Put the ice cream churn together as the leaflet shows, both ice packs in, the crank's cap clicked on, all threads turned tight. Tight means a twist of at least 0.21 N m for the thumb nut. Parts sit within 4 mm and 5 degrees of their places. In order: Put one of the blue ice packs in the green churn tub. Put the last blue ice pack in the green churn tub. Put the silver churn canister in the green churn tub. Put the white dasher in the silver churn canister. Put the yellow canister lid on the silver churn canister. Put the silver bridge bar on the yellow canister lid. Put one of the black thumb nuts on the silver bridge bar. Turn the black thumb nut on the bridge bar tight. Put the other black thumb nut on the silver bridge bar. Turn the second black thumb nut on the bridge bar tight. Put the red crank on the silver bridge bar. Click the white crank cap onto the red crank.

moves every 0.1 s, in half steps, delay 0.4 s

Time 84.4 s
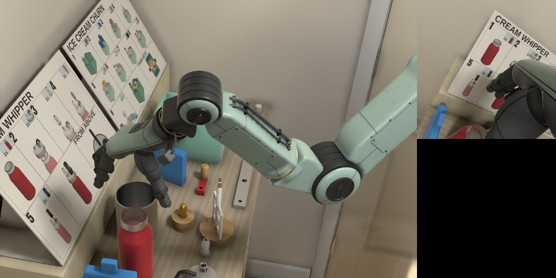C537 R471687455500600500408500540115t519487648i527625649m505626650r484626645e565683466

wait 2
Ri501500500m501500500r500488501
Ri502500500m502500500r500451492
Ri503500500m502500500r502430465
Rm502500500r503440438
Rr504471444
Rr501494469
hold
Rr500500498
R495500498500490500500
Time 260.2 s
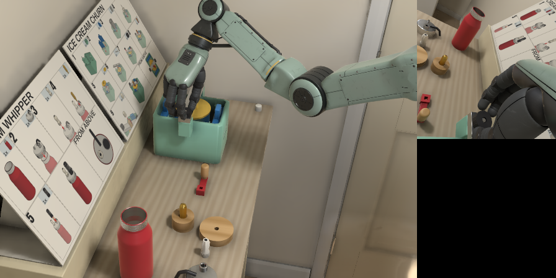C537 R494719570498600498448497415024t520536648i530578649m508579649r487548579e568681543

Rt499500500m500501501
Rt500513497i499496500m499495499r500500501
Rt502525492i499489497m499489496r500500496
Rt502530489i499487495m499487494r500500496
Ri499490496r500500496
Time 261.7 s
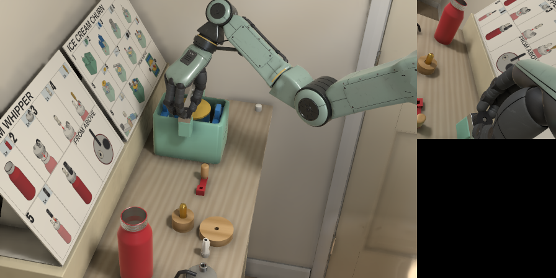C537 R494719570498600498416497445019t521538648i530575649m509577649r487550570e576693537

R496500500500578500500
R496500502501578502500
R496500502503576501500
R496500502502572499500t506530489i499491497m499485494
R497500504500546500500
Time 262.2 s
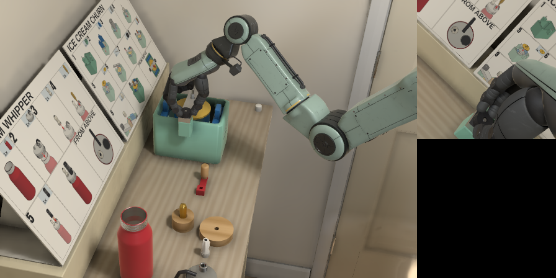C537 R494719569497600499401497515019t519538648i530574649m509577649r487552568e583706523

R498498505501518502500t511529489i498492497m498483493
hold
Rt513529489
R498498505502508499500
R497498506500536500500t514529489
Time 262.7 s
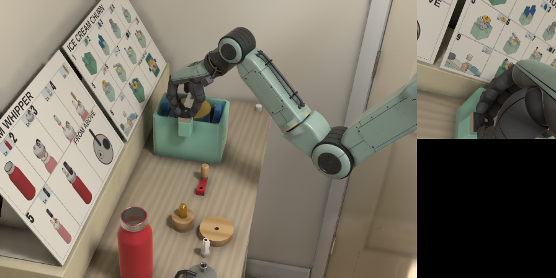C537 R493719569497600501420497559018t513538647i531572648m508578649r487552568e583709515

R497498506500562500500
R497498506502548499500
Rt515530489
hold
R501498506501504502500t518530488
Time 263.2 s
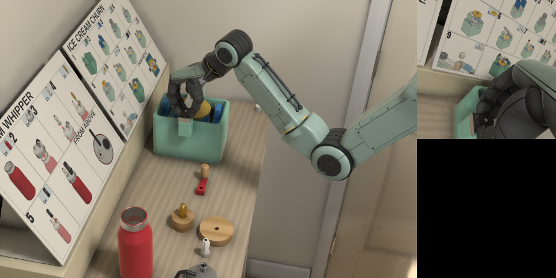C537 R493719569497600501436497576017t514538647i531572648m507577649r487552568e581709513

hold
R499498507500504500500t519530488
hold
Rt515523493i498494498m500488495
Rt505508498i499498499m500496498
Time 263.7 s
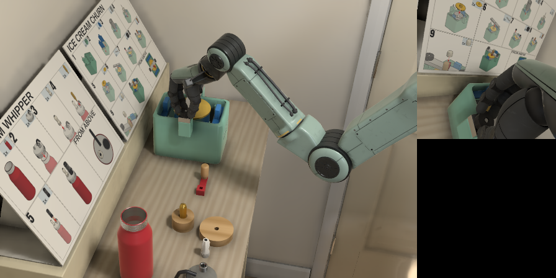C537 R493719569498600502441497581017t513538647i531572648m507577649r487552568e580709512

Rt499500500i500501500m500501500
Rt499500500
Rt500500499i500501500m500501500
Rt501501499i500501500m500501500
Rt501500499i500503500m500503500
Rt503494500i500509500m500507500r500498503
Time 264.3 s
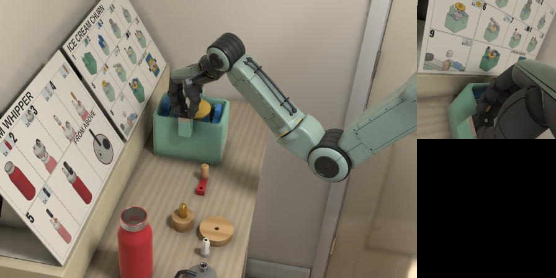C537 R493719569498600502442497581021t512536648i531573648m507578649r487552568e580708512

Rt505494501i499510501m501505501r500497507
Rt507494501i499507501m501503500r500497508
Rt504498501i500502501m501500500r500498507
Rt502500501r500500505
Rt500501500
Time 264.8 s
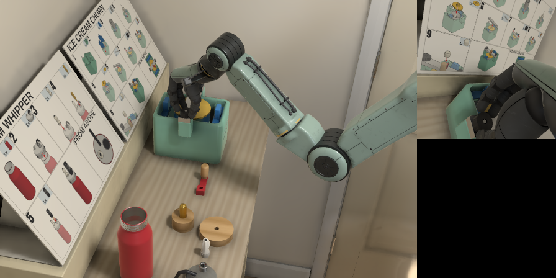C537 R493719570498600502443497582031t514531647i531579649m507583649r487551569e580708512

Rr500500502
Rt500501500
R500496500
R502476499
R503456496500498500500
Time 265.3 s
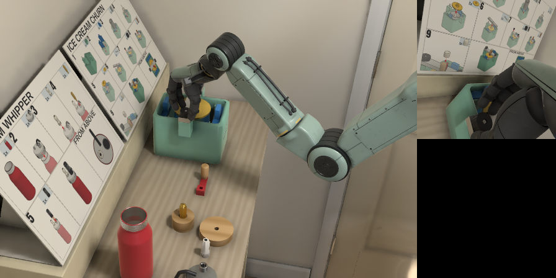C537 R493719570498600502443497582036t519528649i531583650m508584650r487549579e580708512

R509454491500488500500
R516464483499478498500
R523480479499472498500
R526492475499468498500
R525498474499464498500
R525500474499464498500
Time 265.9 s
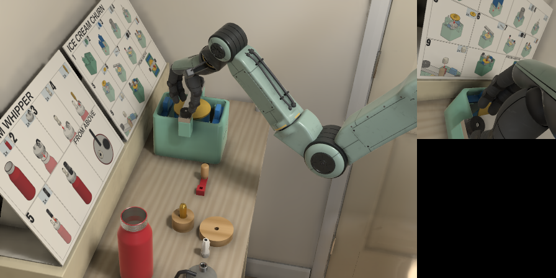C537 R494711568498600502438497578036t519529649i531583650m508584650r487548579e578707514

R526500473499466498500
R526502473497466499500
R525510474497464499500
R522520477497466499500
R518548482497474499500
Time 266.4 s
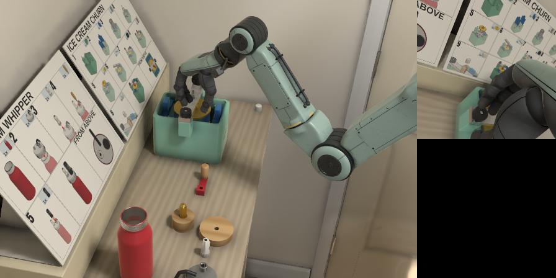C537 R501709561499600502416498554036t519529649i531583650m508584650r487548579e584710514

R512572485499482498500
R508590489499490498500
R504596495
R502592499
R500582500
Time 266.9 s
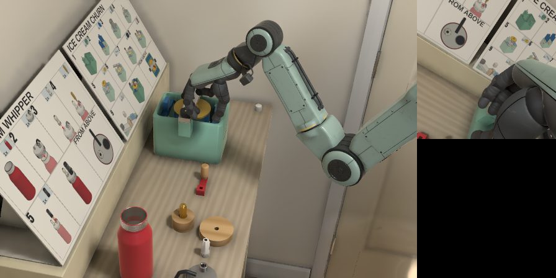C537 R507717555499600500404499528036t519529649i531583650m508584650r487548579e593715512

R500562500
R499542498
R501522497
hold
hold
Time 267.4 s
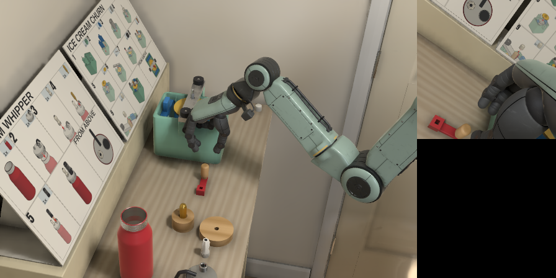C537 R508741554500600500403500525036t519529649i531583650m508584650r487548579e602720505

hold
R499518503
R499534503t500502500i500499500m500499500
R500536500t500505500i500496500m500496500
R502532499t500505500m500496500
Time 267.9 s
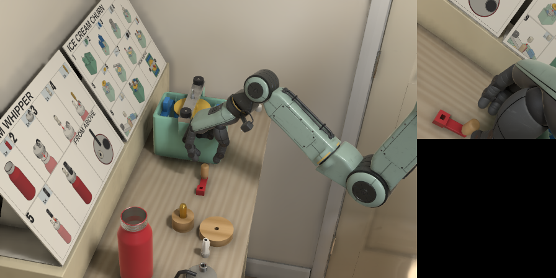C537 R508745553499600500403499525036t519529649i531583650m508584650r487548579e603720504

R502532499i500496500m500496500
R500526500t500505499i499498500
R500516500t500501500m500499500
Rt500503499i500499500m500499500
Rt500498500
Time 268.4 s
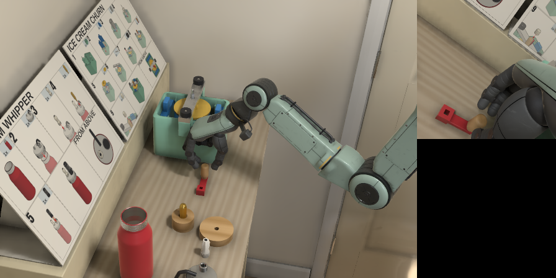C537 R508753554500600500403500525028t520533649i531580650m508580650r487548579e606721503

Rt500500501
Rt500503500i500496500m500496500
Rt500504500m500496500
Rt500505500i500496500m500496500
Rt500504500i500495500m500496500
Rt500499500i499500500m500496500
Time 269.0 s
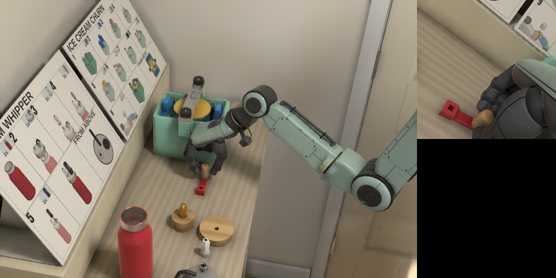C537 R508756554499600500403499525022t520536649i531577650m508577650r487548579e606721502

Ri500501500m500495500
Rt500506498i499497499m500499499
Rt501515496i499493498m500498498r500501497
Rr500500496
Rm500495498
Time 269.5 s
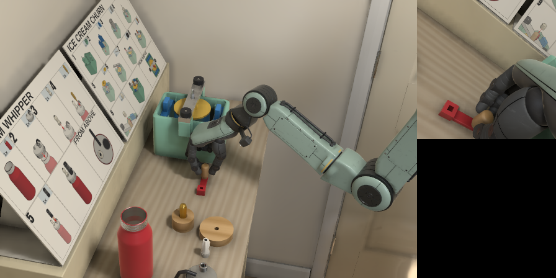C537 R508756554499600500403499525017t520537649i530574650m508572650r487548579e606721502

Rt502513497i499493498r500500497
Ri499492498m499494498r500500497
Rt502514496r500500497
Rr500501497
R500496500m500494497r500501497
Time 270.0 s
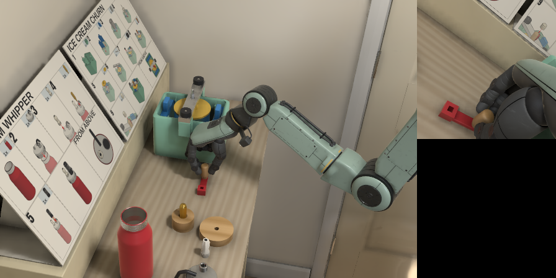C537 R508756554499600500403499525013t519541648i531573650m509573649r487548575e606721502

R500476500t502514495i498491497r500501497
R500452500t502515495r500501497
R498428501t502516495i498490497m500493498
R498412501t502517494m500493497r500501498
R500404500t503518494i499489496r500501499
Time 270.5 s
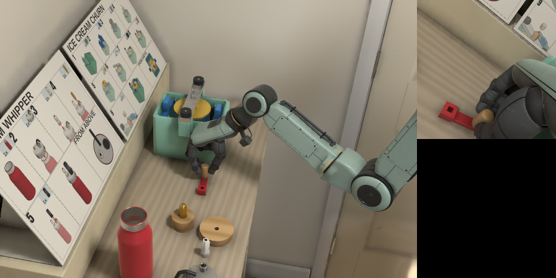C537 R508754554499600500403499525012t519541648i531573650m508572649r487550570e606721503

R500400500
R500398500
R499400503
R499400507
R500404513499502498500
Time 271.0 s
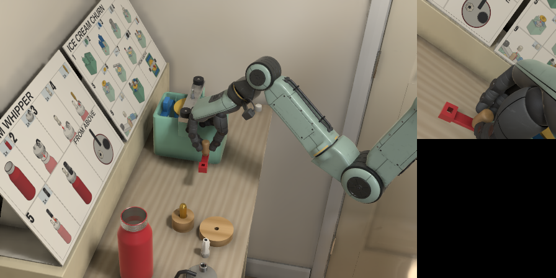C537 R508730554499600501403499525012t519541648i532573650m508572649r487551568e598718508

R500422522499514498500
R500446531499528498500
R501470538499534498500
R502488544500536500500
R503498546500536500500
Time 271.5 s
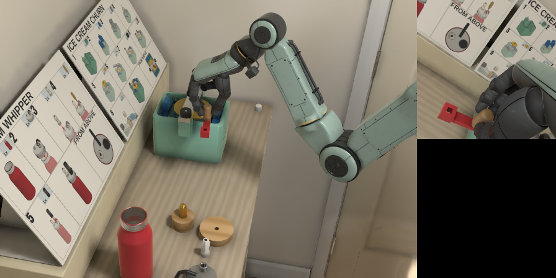C537 R508704557499600500405499530012t519541648i532572650m508572649r487551567e586710517

R502500546502534499500
R503500548502534499500
R503500548503536501500
R503502548503536501500
R502502551500534500500
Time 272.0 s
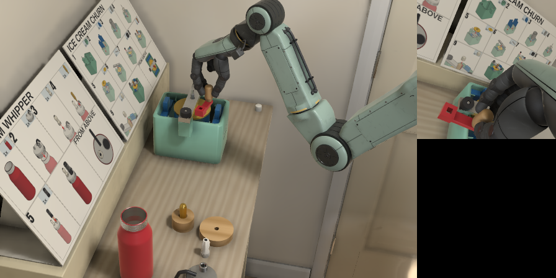C537 R509701569500600500420500560012t519541648i532572650m508572649r487551567e582707520

R502504551500534500500
R503506548502536499500
R502508544503536501500
R502508539503534501500
R503508537502532499500
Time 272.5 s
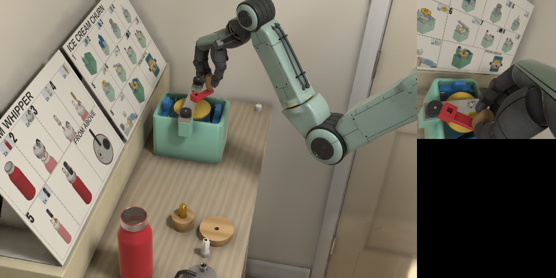C537 R509701582499600499444500583012t519541648i532572650m508572649r487551567e580704523

R501508533502528499500
R499504521
R501500506502504499500t504517494i497489496
R502500499
hold
